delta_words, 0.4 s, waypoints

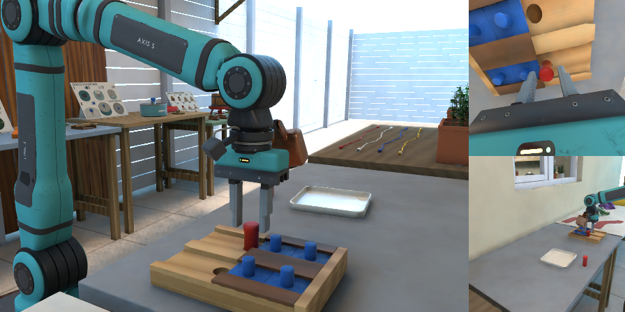R 27 231 618, 0 100 0, -87 0 49, 39. Camera 304, 0 19 98, 100 0 0

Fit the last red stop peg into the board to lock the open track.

R right 14 up 35 away 83
